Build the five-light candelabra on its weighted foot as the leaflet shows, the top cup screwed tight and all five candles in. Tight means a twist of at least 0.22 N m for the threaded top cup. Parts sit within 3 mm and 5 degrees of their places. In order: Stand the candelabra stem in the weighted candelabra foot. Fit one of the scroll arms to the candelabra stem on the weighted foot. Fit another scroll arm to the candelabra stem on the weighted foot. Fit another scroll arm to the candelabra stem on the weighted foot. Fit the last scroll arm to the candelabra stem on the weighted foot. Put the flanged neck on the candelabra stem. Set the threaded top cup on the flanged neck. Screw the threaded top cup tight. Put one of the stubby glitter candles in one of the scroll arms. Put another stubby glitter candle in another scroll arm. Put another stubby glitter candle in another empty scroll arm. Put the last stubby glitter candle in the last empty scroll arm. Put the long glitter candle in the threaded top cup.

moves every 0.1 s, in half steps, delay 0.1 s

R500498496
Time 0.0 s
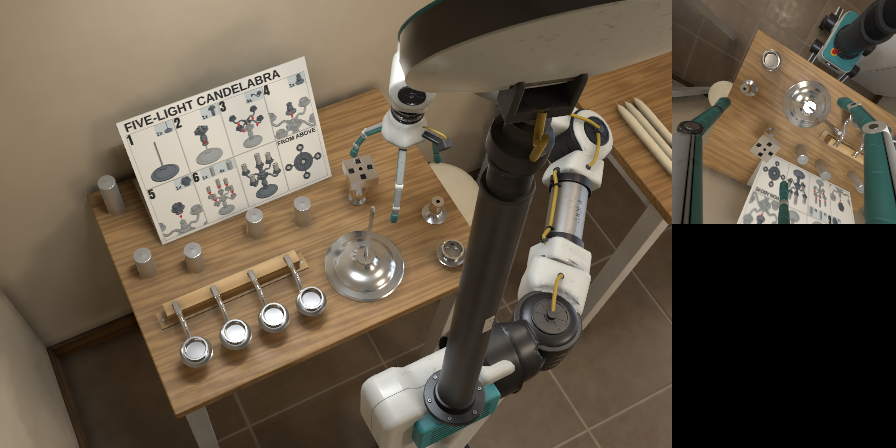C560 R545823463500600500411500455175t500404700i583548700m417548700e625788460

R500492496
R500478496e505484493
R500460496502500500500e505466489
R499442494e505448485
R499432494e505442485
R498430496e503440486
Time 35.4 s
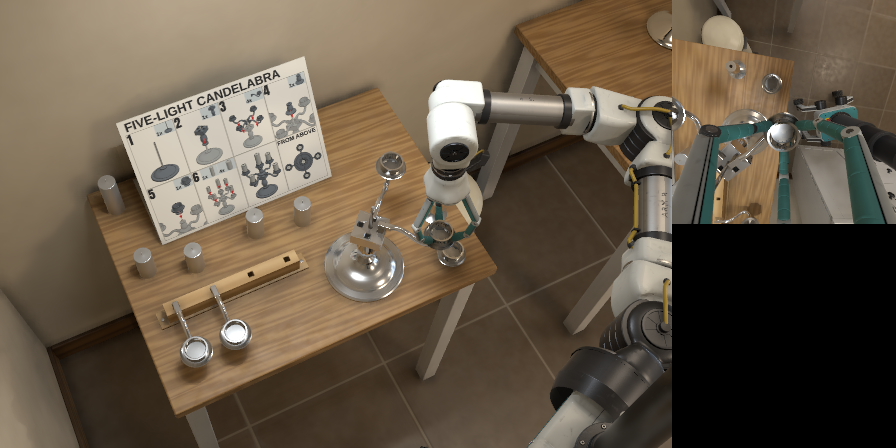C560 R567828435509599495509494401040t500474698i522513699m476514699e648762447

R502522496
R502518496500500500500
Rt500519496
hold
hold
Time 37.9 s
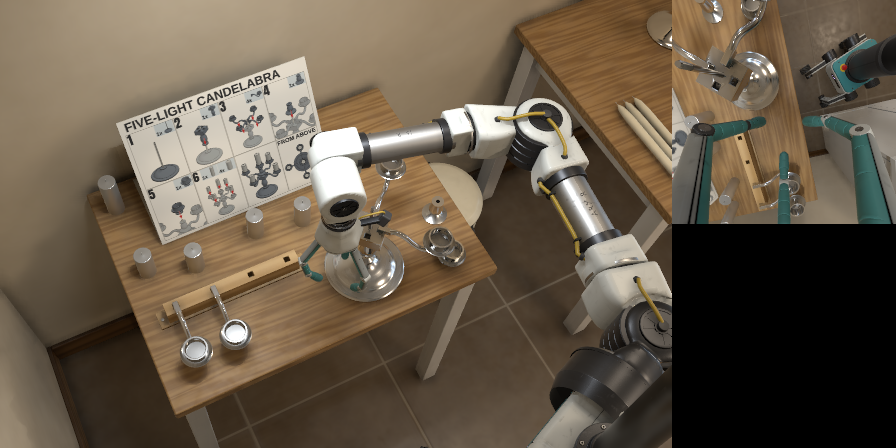C560 R512837414504600500467502405064t500462699i533520699m467519700e590765442

R368544445505530508500
R368544445505530508500
R368544445505528508500
R372544447505528508500
R382542452505526508500
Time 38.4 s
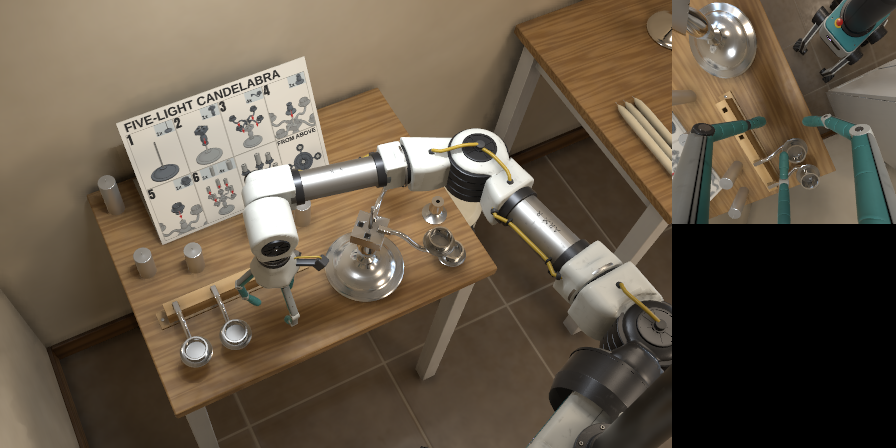C560 R486846403501600503449503414064t500462699i533520699m467519700e570769430

R412544465505520508500
R445544477505512506500
R475530491
R492514497
hold
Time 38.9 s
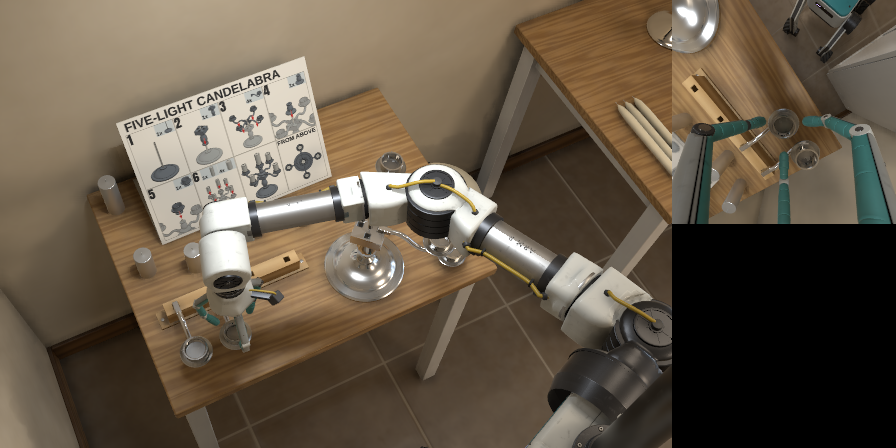C560 R469856397499600505438503421064t500462699i533520699m467519700e555774417

hold
hold
hold
R500520498
R500540500
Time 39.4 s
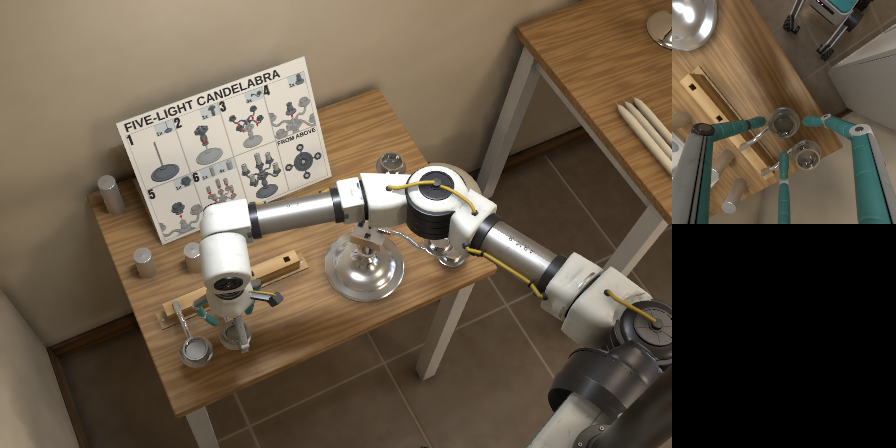C560 R468857397498600506438503421064t500462699i533520699m467519700e555774417

R500556500
R498554500
R498538500
R500518498
hold
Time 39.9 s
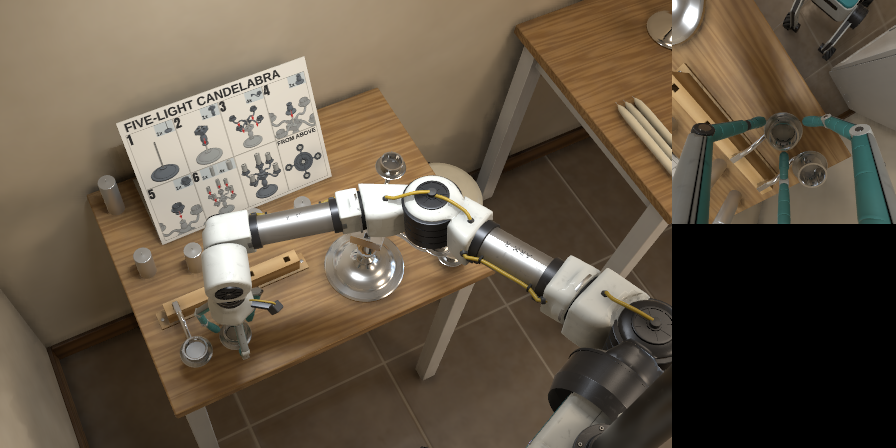C560 R468867397498600505438503421064t500462699i533520699m467519700e555780416

hold
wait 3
Rt500505500i496497500m505497500
Rt500511500i491494500m510494500
Rt500512500i490494500m511494500
Rt500512500i490494500m511494500
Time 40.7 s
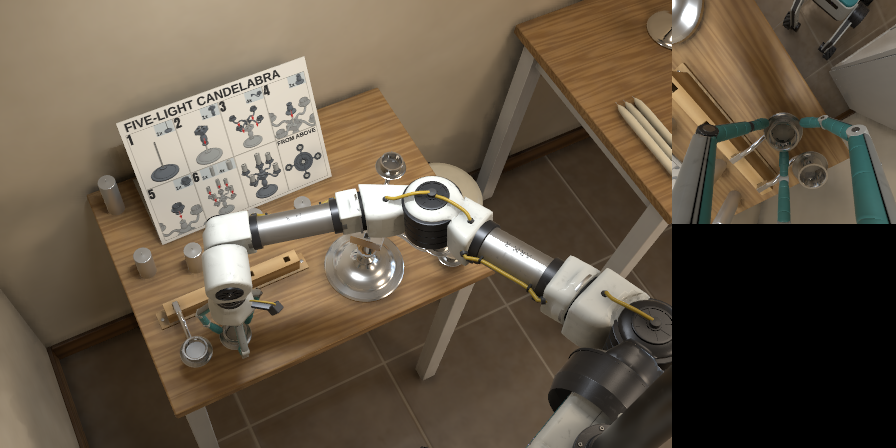C560 R468867397498600505438503421049t500470699i527516699m473515700e555780416

Rt500501500i499500500m502499499
Rt500508497i491495497m513492496
Rt500515495i482490494m521487492
Rt500517495i481489493m523486492
R500486496t500518495i479488493m525485491
R502468496t500520494i477486492m528484490
R501452494500496500500t500521493i476486491m529483489
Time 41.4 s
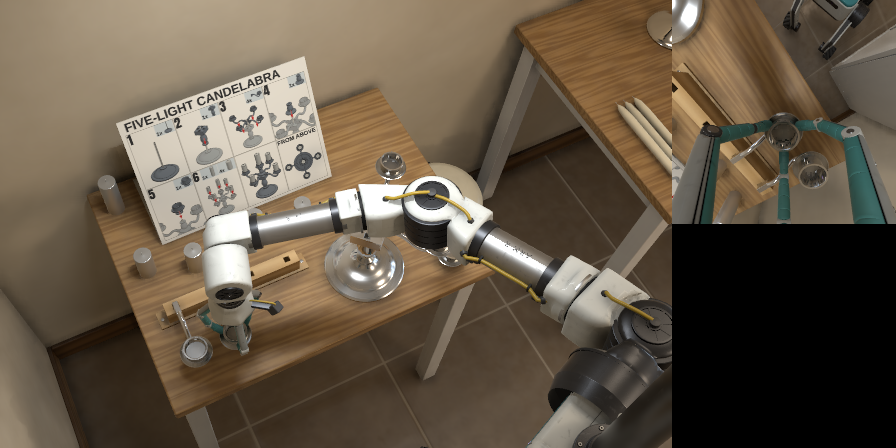C560 R468867397498600506438503421041t500474699i522513699m475514699e555780416

R501442494500488500500
R504442500500470498500t500520494i476485491
R511446511500444496500
R519450526502422496500
R526456540502410496500
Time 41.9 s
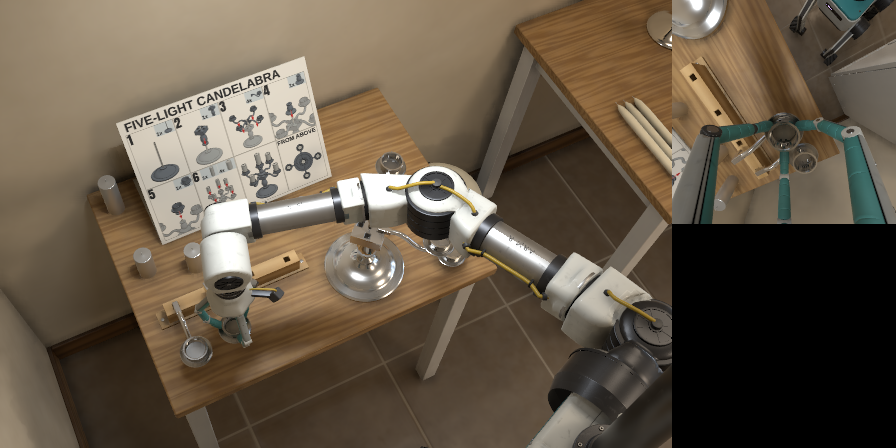C560 R469855398498600505456503410040t500475698i522513699m476515699e557773419

R529458549502406496500
R532460553501404494500
R534460553501402494500
R534462553501402494500
R532462553500402496500
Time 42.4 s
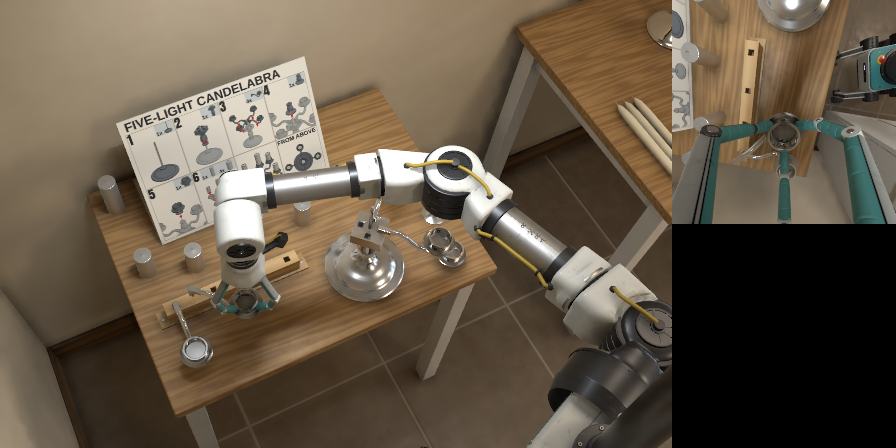C560 R475847409498600504525505403040t500475698i522513699m476515699e564768426

R532462553500404496500
R534462553500404496500
R534462553502402496500
R534460553502402498500i475486491m528481489
R532460553502402498500
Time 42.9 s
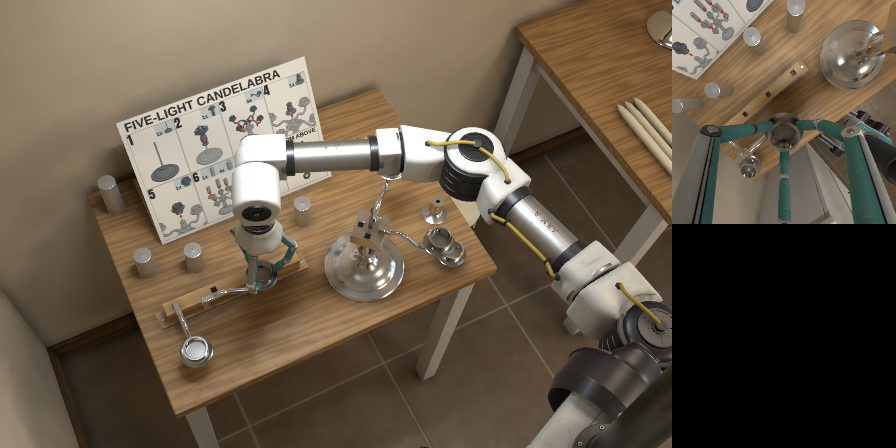C560 R481840420499600503578503437040t500475698i522513699m476515699e571765431

R532462553500402498500
R532462553500402496500
R534462553500402496500
R532460553500402498500
R534460553500402498500
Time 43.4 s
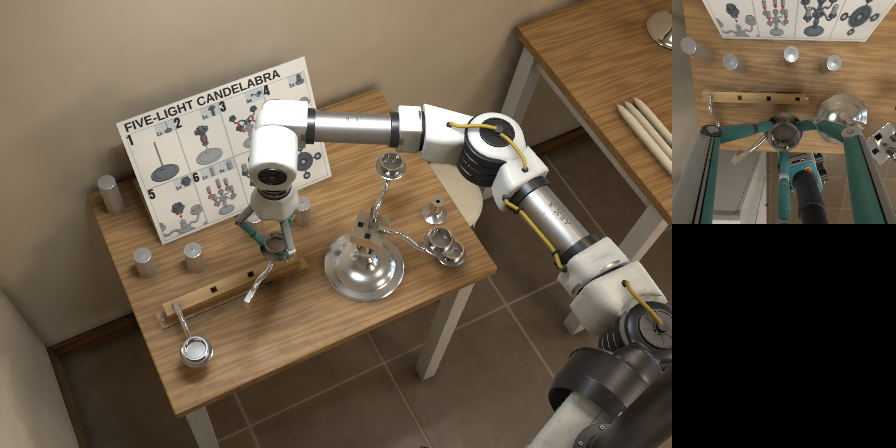C560 R489832433499600502599501512040t500475698i522513699m475515699e580761437

R534460553500402498500
R533462551502402498500
R531462551502404498500
R532462553500404498500
R532460553500402498500
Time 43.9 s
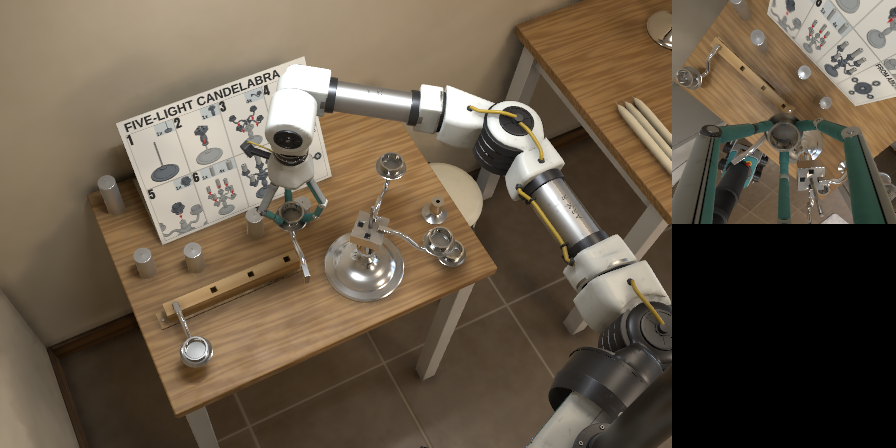C560 R495825444499600502572500569040t500475698i522513699m475515699e585759440

R531466551500402498500
R529474545500402500500
R522490534500414500500
R512510519500432500500
R505520506500456498500t500519495m529481488
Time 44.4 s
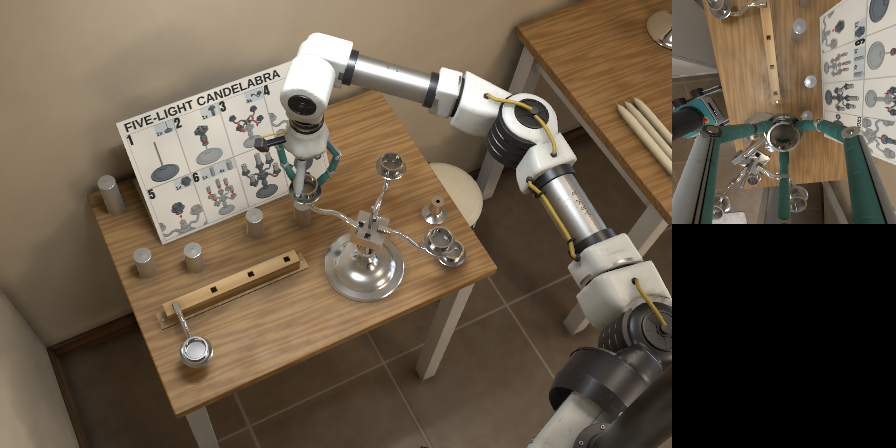C560 R501819455499600500510500599040t500475698i522513699m475515699e590756442

hold
hold
hold
hold
R498506496502498502500
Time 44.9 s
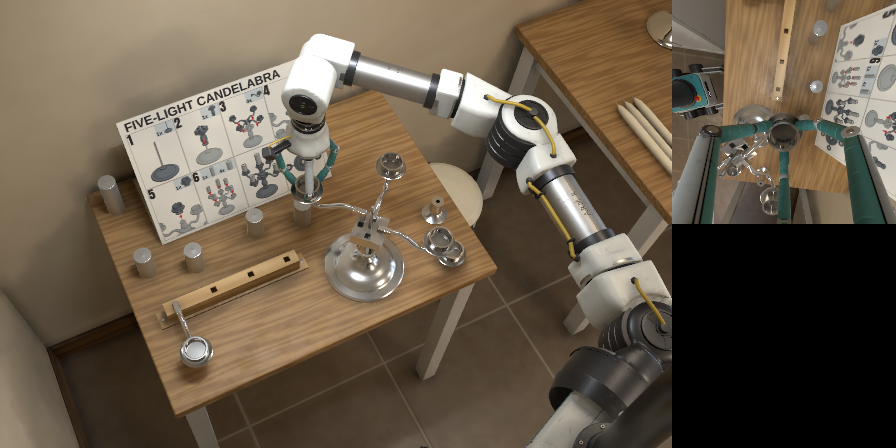C560 R501822456499600500491500600040t500474698i522513699m476514699e590758442

R496516496
R496520496502498502500
R498518496
R502514496503500506500
R504508496505500512500
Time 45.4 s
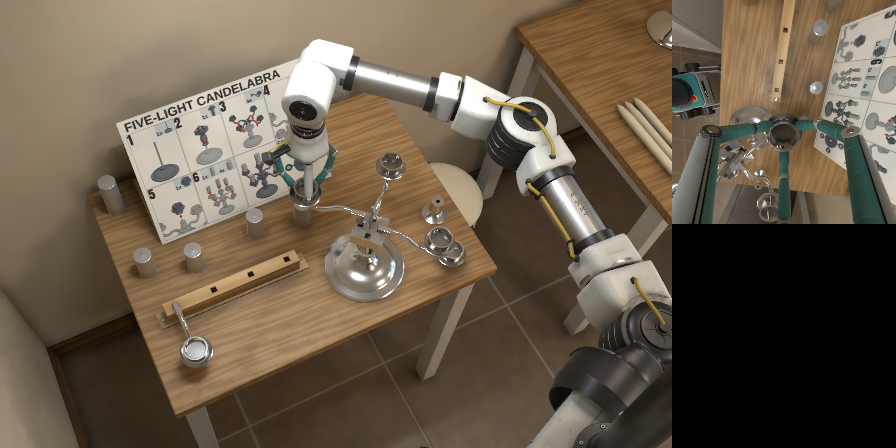C560 R501826456498600501490499599040t500474698i522513699m476514699e591760442

R506502495505500514500i475488491
R506500495505500514500
R502506496503500510500
R500514496
R500520496
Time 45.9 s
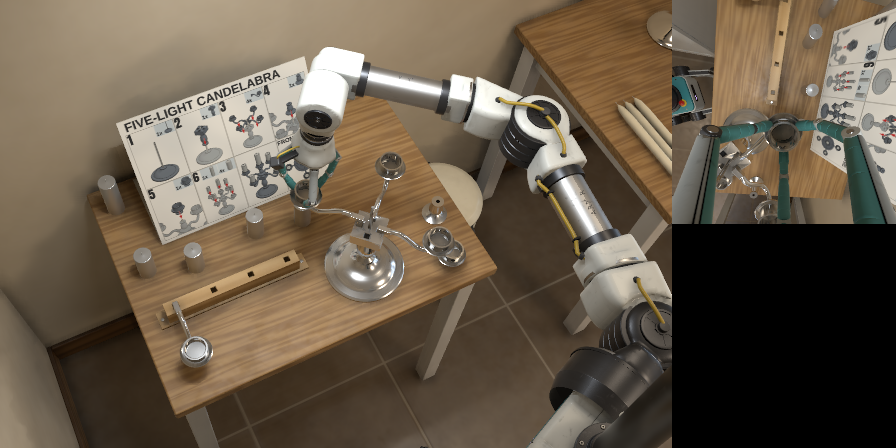C560 R501827456491599504490495599040t500474698i522513699m475514699e597761444

R500524496
R500522498
R500516498500500500500
R500508498
R500504496i475486490m528482489
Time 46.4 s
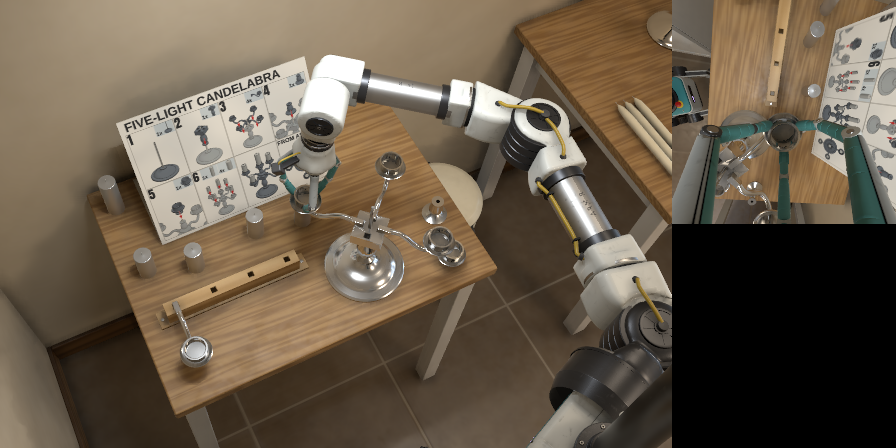C560 R501832456490599504490495599040t500474698i522514699m476514699e597763445

hold
hold
hold
R500498498t500510498i487493496m514490496
Rt500499500i499500500m500500501
R500496498i501500500m499500500
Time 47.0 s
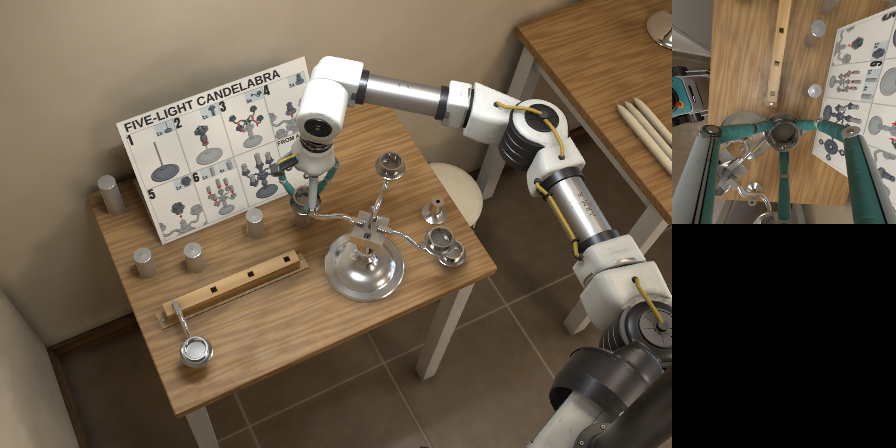C560 R501833456491599503490496599041t500474699i523514699m476515699e597764444

R502492498t500499500i501501500m499500500
R502474496t500499500i501501500m499501500
R497452492t500498500i502501500m498501500e496474498
R479436470502492500500t500490500i508504499m493504500
R458436442502486498500i508504500
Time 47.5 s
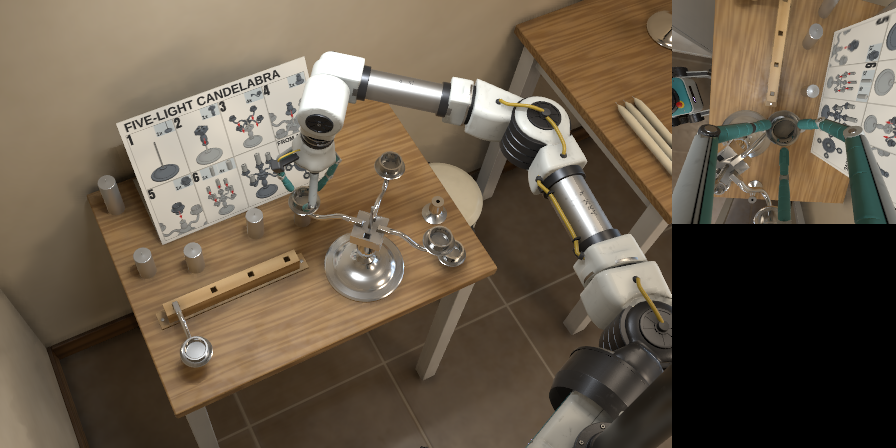C560 R501828456490599504490495599048t500471699i526516700m473516699e597762445

R434468410504478496500t500493501
R416504388503472494500
R409534377503468494500
R404546373503468494500
R406550371504468496500
